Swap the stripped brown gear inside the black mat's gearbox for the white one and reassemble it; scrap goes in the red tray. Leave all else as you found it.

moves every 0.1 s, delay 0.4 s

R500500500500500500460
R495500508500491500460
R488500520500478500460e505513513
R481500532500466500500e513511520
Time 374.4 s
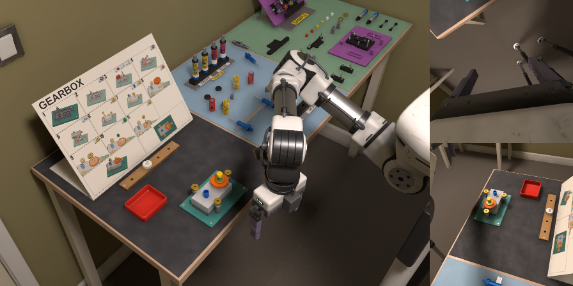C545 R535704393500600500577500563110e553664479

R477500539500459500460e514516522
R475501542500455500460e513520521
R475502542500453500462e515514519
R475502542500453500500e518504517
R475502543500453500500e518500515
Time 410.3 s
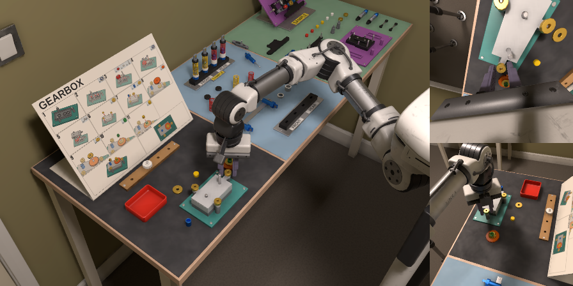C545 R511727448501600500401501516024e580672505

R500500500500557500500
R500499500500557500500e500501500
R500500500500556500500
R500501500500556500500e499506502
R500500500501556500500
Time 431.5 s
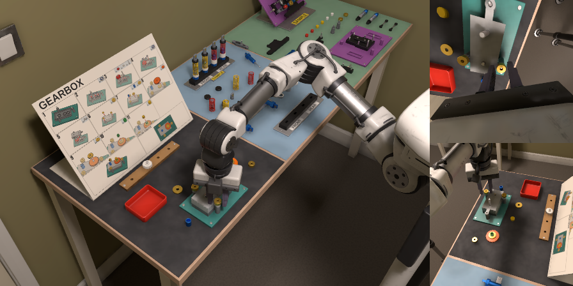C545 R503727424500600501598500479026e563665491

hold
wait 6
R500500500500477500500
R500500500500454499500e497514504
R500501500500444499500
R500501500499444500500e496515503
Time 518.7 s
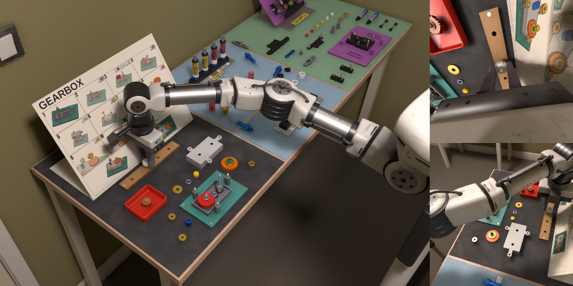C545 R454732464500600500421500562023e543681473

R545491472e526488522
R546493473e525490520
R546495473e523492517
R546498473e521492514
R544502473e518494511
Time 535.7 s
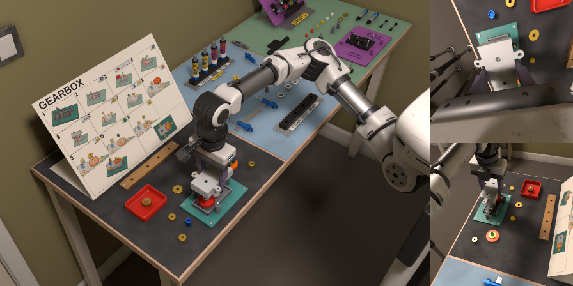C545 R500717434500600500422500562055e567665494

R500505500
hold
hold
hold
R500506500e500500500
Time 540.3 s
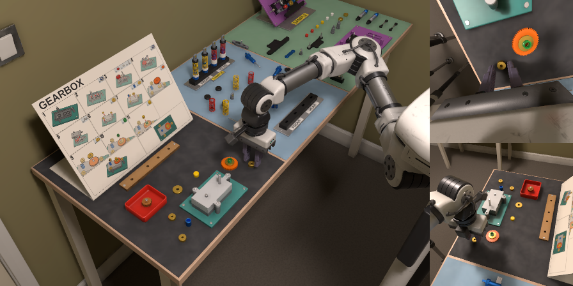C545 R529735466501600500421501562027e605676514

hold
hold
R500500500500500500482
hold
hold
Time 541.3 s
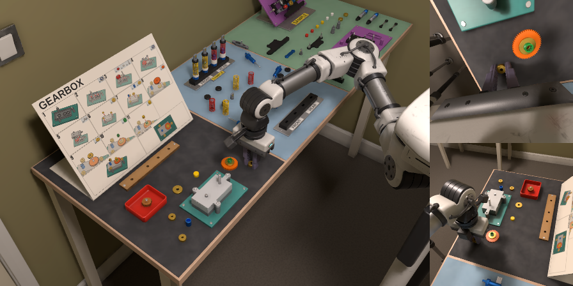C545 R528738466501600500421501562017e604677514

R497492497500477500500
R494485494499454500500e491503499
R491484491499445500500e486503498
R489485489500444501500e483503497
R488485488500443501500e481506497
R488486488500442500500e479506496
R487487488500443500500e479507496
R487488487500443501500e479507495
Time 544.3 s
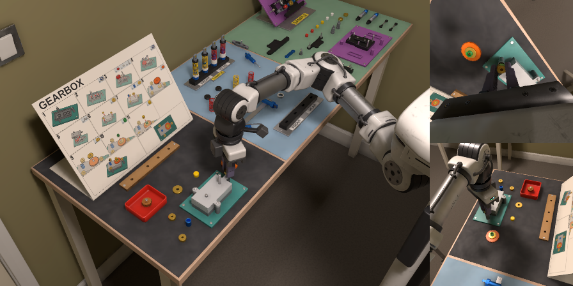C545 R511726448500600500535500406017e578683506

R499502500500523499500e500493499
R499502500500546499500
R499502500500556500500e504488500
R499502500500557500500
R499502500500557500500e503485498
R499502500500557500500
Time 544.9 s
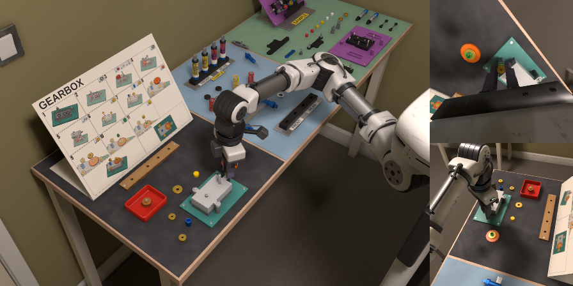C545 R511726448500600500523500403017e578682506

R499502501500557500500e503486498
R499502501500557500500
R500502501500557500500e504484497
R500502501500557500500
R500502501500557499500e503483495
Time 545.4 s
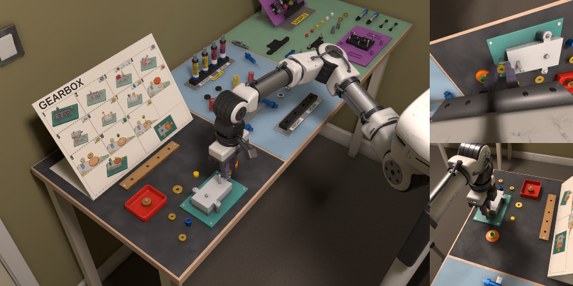C545 R511726448500600500429500430017e580676506

R500502501500557499500e500495498
R500502501500558500500
R500502501500558500500e500497499
R501502501500557499500e499503501
R501502501500557499500
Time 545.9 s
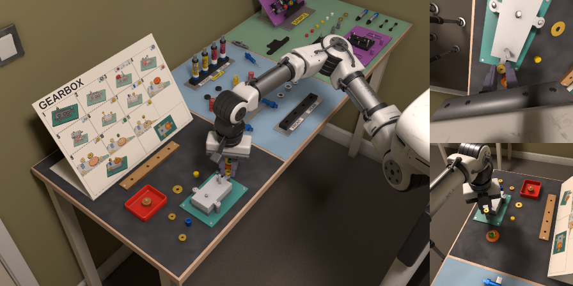C545 R511726448500600500404500526017e581667504

R501502500500557499500e500501500
R501502500500557499500e499502500
R501502500500557499500
R501502500500557500500e500502501
R501502500500557500500
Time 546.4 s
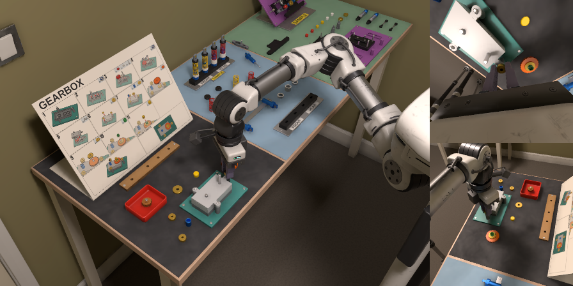C545 R510726448500600500475500597017e581667504

R501502500499557499500e500503501
R501502499499557500500e499505501
R501501499500557500500
R500501499500557500500
R500501499500554500510e500500500
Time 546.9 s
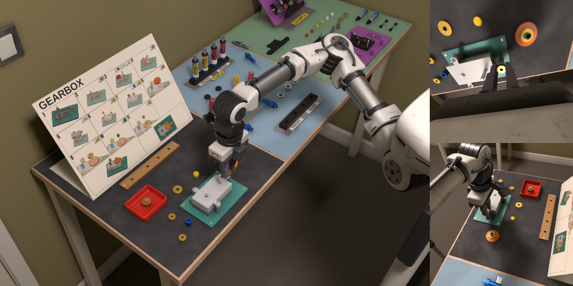C545 R510726448500600500571500571017e581667504

R500501499500535500507
R500501499499511500500
R500501499499481500500
R500501499500457500500
R500501500500446500500e496515503
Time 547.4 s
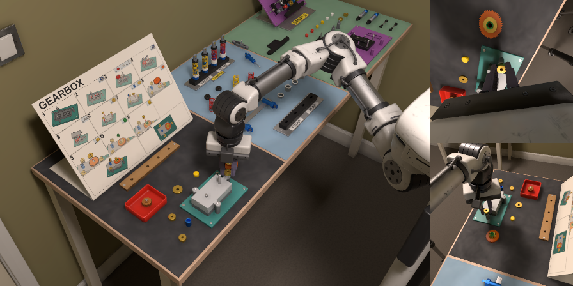C545 R511726448500600500597500475017e582666504

R500500500500444500500
R500500500500443500500
R500501500500443500500e497513502
R500501500500444500500
R500499500500444500500
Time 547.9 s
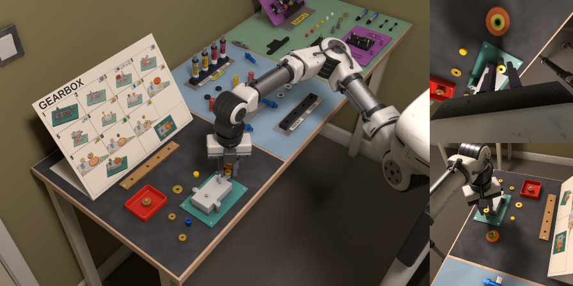C545 R511727448500600500599500515024e581672505

R500500500500444500500e497512501
R500500500500444500500
R500500500500443500500
R500500500500443500500e498506500
R500500500500444500500e501491499
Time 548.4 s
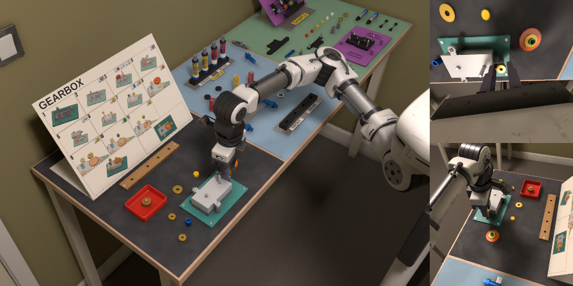C545 R511727448500600500536500593024e579680506

R500500500500444500500e502493500
R500500501500444500500
R500501500500444500500e498506500
R500500500500444500500e502493500
R500500500500443501500e501493499
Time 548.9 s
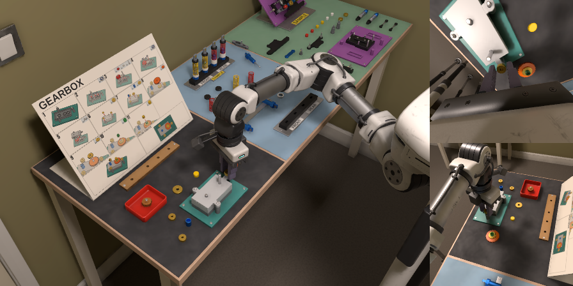C545 R511727448500600499437501578024e578682506

R500500500500443501500
R500500500500444500500e498507500
R500500500500444500500e500495499
R500500500500444500500e502493500
R500500500500444500500
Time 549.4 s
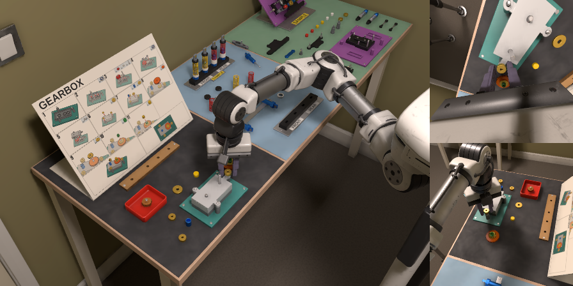C545 R511727448501600500401500485024e578682506

R500501500500444500500e498507500
R500500500500443500500e502494500
R500499500500447500485e503494501
R500500500500465500500
R500501500500485500500
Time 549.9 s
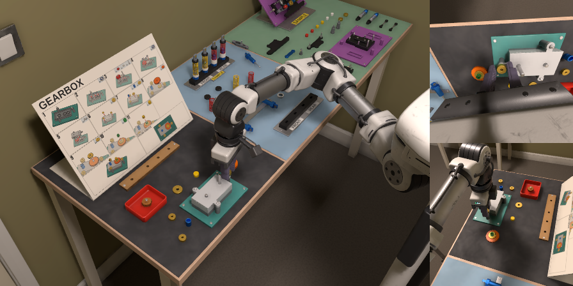C545 R511727448501600500463500407024e578683506

R500500500
R500500500
hold
hold
hold
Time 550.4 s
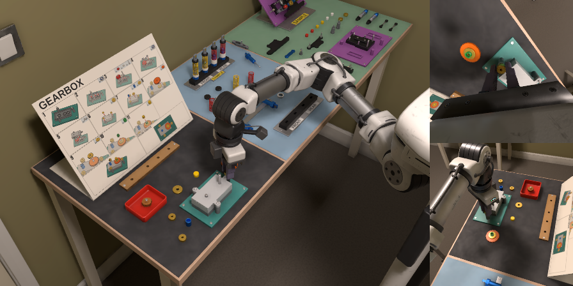C545 R511727448501600500535500406018e578683506

hold
R500500500500523500500e502494500
R500500500500546500500
R500500500500556500500e503487499
R500500500500556500500
R500500500500556500500e503485498
R500500500500556500500
R500500500500557500500e503485497
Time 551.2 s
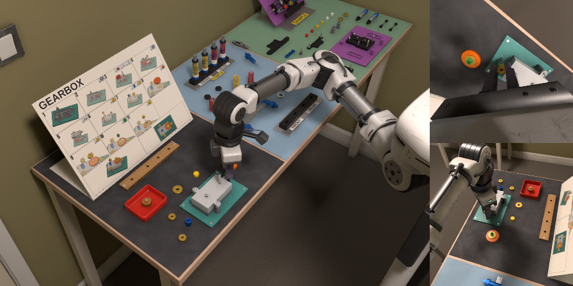C545 R511727448501600500503500400017e578681506

R500500500500557500500
R500500500500556500500e503483496
R500500500500556500500
R500500500500556500500e503482495
R500500500500556500500e501495499
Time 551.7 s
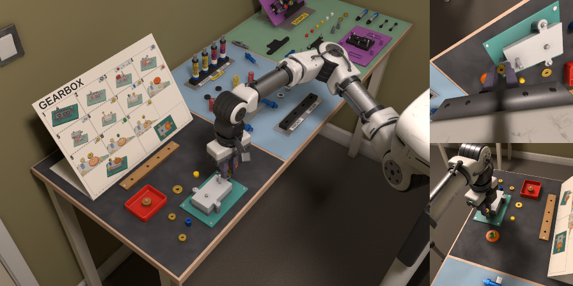C545 R511727448500600500415500447017e580674505

R500500500500557500500
R500500500500557500500e499503501
R500500500500556500500e499504501
R500499500500556500500
R500499500500556500500e500501500
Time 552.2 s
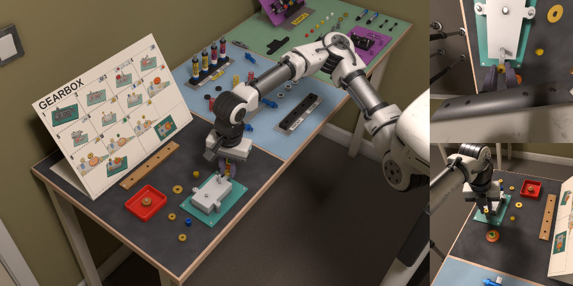C545 R511727448500600500411500546017e582667504

R500499500500556500500
R500499500500557500500
R500499500500557500500e500502501
R500499500500556500500
R500499500500556500500e499505502
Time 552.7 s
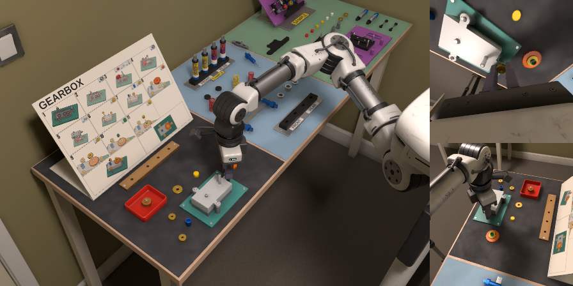C545 R511727448500600500496500600017e581667504

R500499500500557500500
R500499500500557500500
R500499500500556500500e501500500
R500499500500552500510
R500499500500535500507
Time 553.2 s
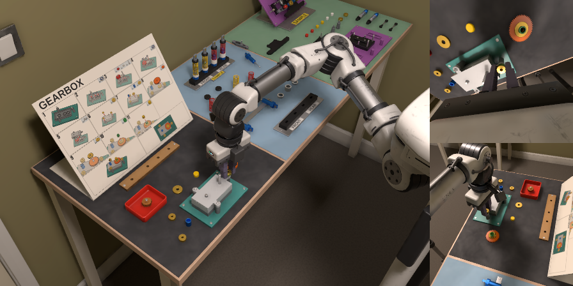C545 R511727448501600500584499554017e581668504

R500499500500511501500
R500499500500481500500
R500500500500457500500
R500501500500446500500e496517504
R500501500500443500500
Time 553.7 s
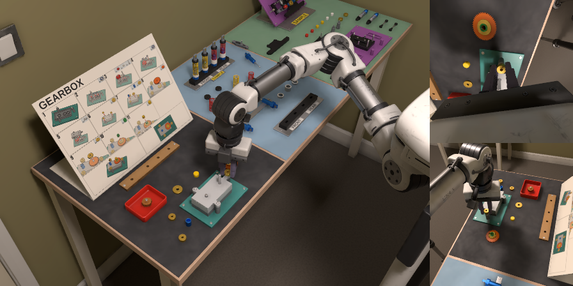C545 R511727448501600500594499466017e582666503

R500500500500443500500e497515503
R500500500500444500500
R500500500500444500500e497514502
R500500499500444500500
R500500500500444500500e497511501
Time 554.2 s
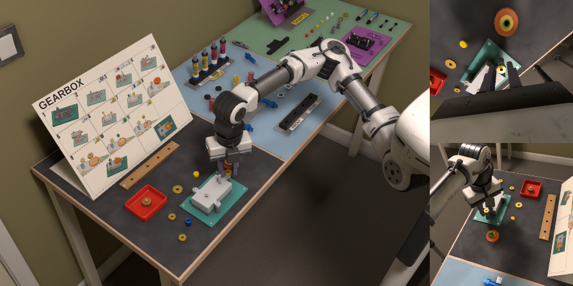C545 R511727448500600500593500536024e580673505

R500500500500443500500
R500500500500443500500e498511501
R500501500500444500500
R500500500500444500500e500495499
R500500500500444500500e501491499
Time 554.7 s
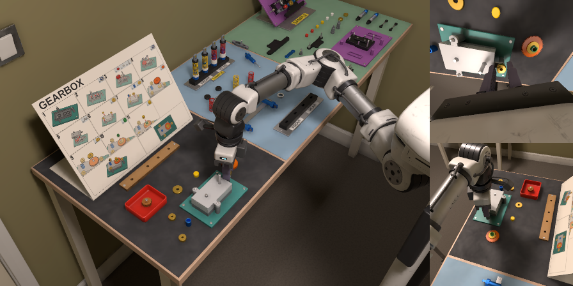C545 R511727448500600500516500599024e579681506

R500500500500444500500
R500501500500444500500e497510500
R500500500500444501500e502494500
R501499500500443501500e503491500
R500499500500443500500
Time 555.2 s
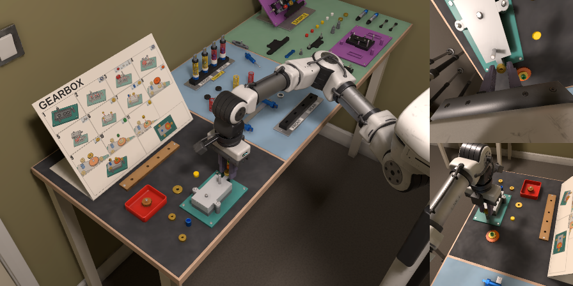C545 R511727448501600500423501563024e578682506

R500501500500444500500e499504500
R500501500500444500500e503491500
R500499500500444500500
R500499500500444500500e498506500
R500501500500443500500e499508501
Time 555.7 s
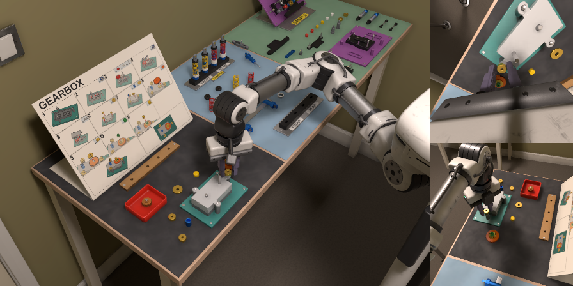C545 R511727448500600500406500465024e578683506

R500500500500443500500e501496500
R500500500500447500484e502493500
R500500500500466500500
R500500500500486500500
R500500500500496500500
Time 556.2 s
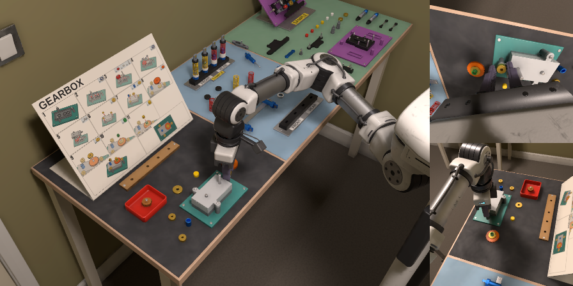C545 R511727448501600500483500401024e578684506

hold
hold
hold
hold
R500500500500523500500e502494500
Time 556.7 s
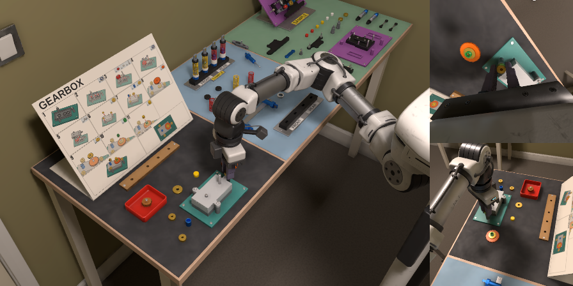C545 R511727448500600500536500407018e578683506

R500500500499547500500
R500500500500556500500e504488500
R500500500500556500500
R500500500500556500500e503485498
R500500500500556500500
R500500500500556500500e504483497
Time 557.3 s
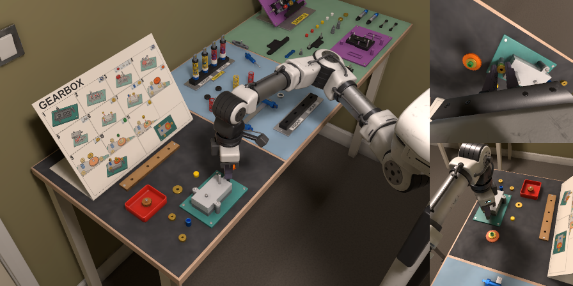C545 R511727448501600500493500400017e578681506

R500500500500557500500
R500500500500557500500e504484497
R500500500500556500500
R500500500500556500500
R500500500500556500500e500497499
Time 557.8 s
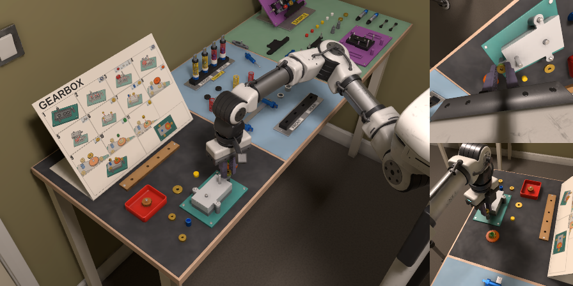C545 R511727448500600500410500456017e580673505

R500500500500556500500
R500500500500557499500e499499499
R500500500500557499500e499501500
R500500500500556500500
R500500500500556500500e500503501
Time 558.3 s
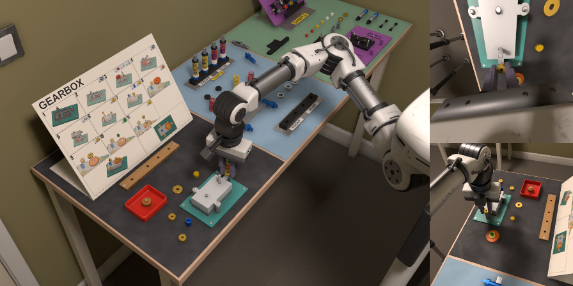C545 R511727448500600500417500555017e582667504

R500500500500556500500
R500500500500556500500e499502500
R500500500500557500500e500502501
R500500500500557500500
R500500500500556500500e500500500
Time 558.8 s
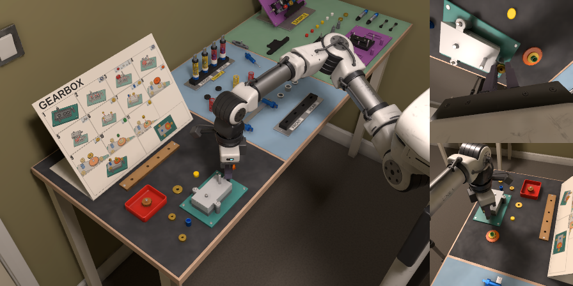C545 R511727448500600500506500600017e581667504

R500500500500556500500
R500500500500557500500e499504501
R500499500500557500500e499504501
R500499500500553500510
R500499500500534500507
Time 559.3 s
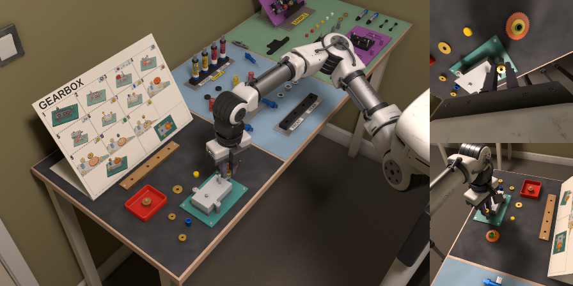C545 R511727448500600500589500545017e581667504

R500499500500511500500
R500499500500481500500
R500500500500457500500e497512503
R500501500500445500500
R500500500500443500500e497515503
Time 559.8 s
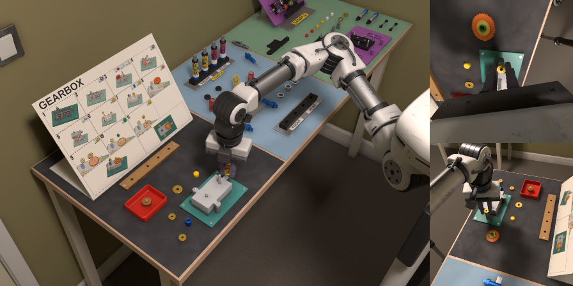C545 R511727448500600500594500465021e582667504

R500501500500444500500
R500500500500444500500
R500500500500444500500e497513502
R500500500500444500500
R500500500500443500500e496510500
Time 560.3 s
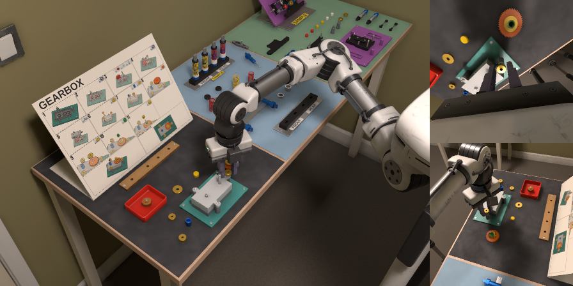C545 R511727448500600500589500545024e580673505

R500501499500443500500
R500500500500444500500
R500500500500444500500e497510500
R500500500501444500500e500494499
R500500500501444500500e502492500
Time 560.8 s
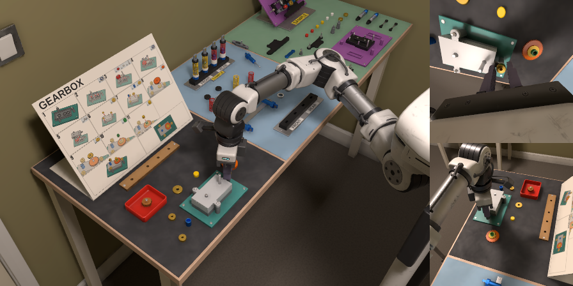C545 R511727448500600499505501600024e579680506

R500500500500444500500
R500501500500444500500e499509501
R500500500500443500500e502493500
R500499500500443500500e501491499
R500499500500444500500
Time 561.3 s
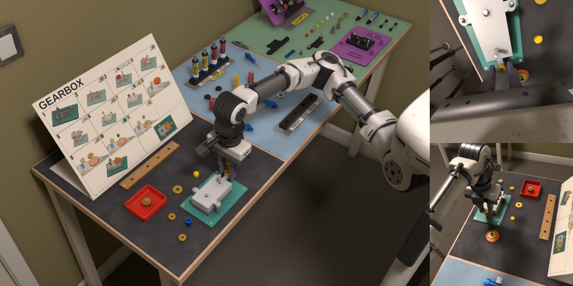C545 R511727448500600500417500555024e578682506

R500501500500444500500e497510500
R500501500500444500500e503495501
R500499500500444500500e502493500
R500499500500444500500e501502501
R500501500499447500485
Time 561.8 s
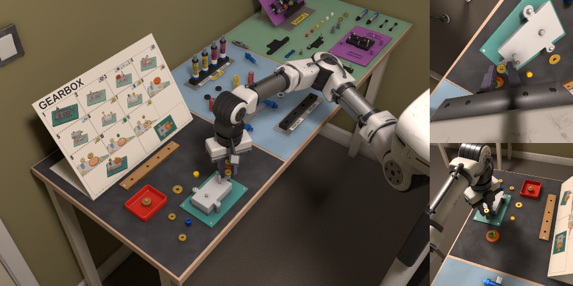C545 R511727448501600500410500455024e578683506

R500501500500465500500
R500500500500489500500
R500500500500519500500e502493500
R500500500500543500500
R500500500500554500500e504487500
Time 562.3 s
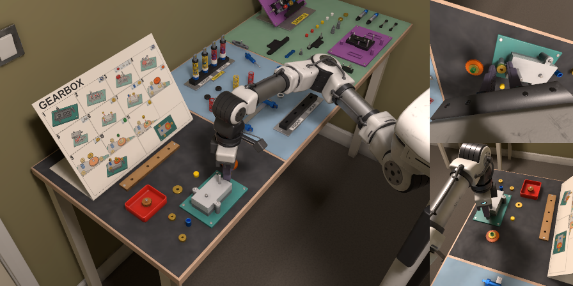C545 R511727448501600500488500401024e577684506

R500500500500557500500
R500500500500557500500e503487499
R500500500500556500500
R500500500500556500500e503485498
R500499500500556500500
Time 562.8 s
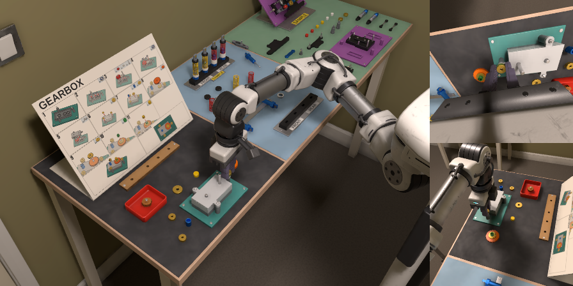C545 R511727448500600500436500423018e578682506

R500499500500556500500e503484497
R500499500500557500500
R500499500500557500500e503483496
R500499500500556500500
R500499500500556500500e502492498
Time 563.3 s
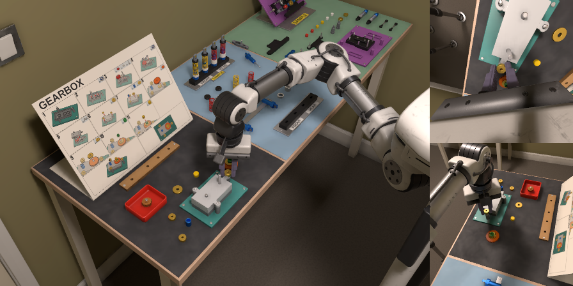C545 R511727448500600500401500517018e580675505

R500499500500556500500e500498499
R500499500500556500500
R500499500500557500500e499501500
R500499500500557500500
R500499500500556500500e500497499
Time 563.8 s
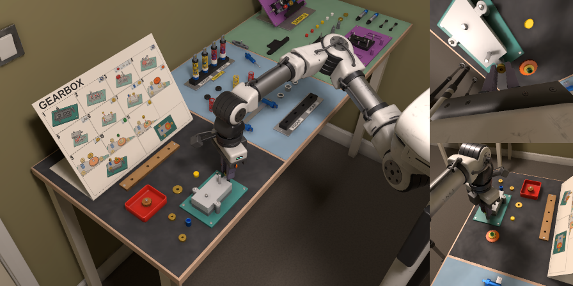C545 R511727448500600500465500594018e581668504

R500499500500556500500e499502500
R500499500500557500500
R500499500500557500500e500500500
R500499500500556500500e500500500
R500499500500556500500
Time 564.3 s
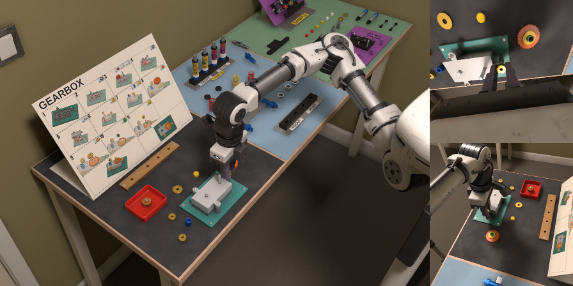C545 R511727448500600500564500577018e581667504

R500499500500553500510
R500499500500535500506
R500499500500515500500
hold
hold
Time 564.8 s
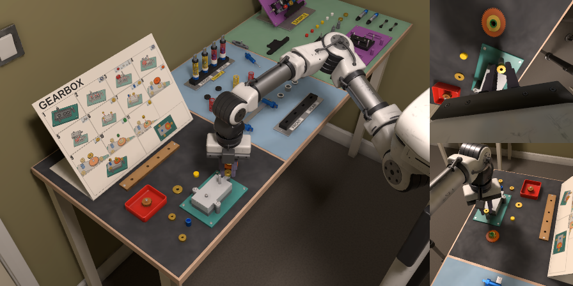C545 R511727448500600500599500484018e582666504

hold
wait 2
R500500500500477500500e499505502
R500500500500454500500
R500500500500444500500e497517505
R500501500500444500500
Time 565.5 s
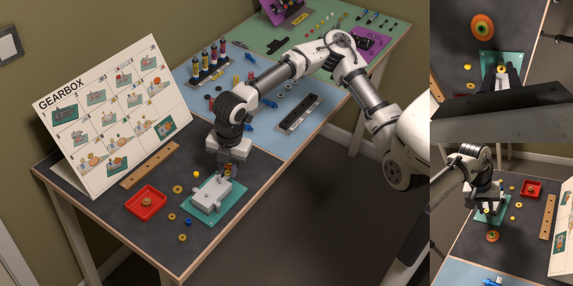C545 R511727448500600500593500463024e582664503

R500500500500444500500e497515503
R500500500500444500500
R500500500500443500500e496514502
R500500500500443500500
R500500500500444500500e496513501
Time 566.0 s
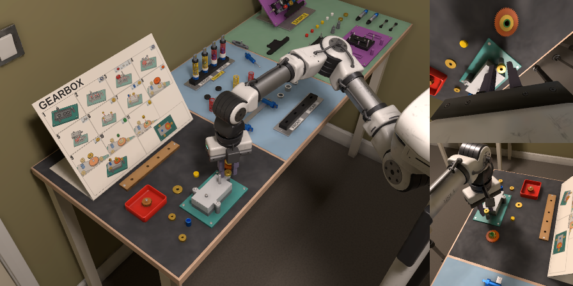C545 R511727448500600500593500536024e581671505

R500500500500444500500
R500501500500444500500e496512500
R500501500500444500500
R500500500500444500500e497510500
R500500500500443500500e500499500
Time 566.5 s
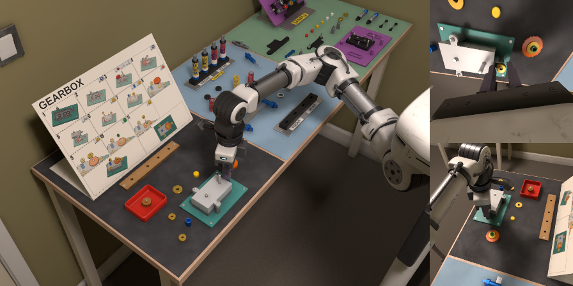C545 R511727448500600500516500599024e579679506

R500500500500443500500e501491499
R500499500500444500500
R500500500500444500500e499508501
R500501500500444501500e501498500
R500500500500444501500e503491500
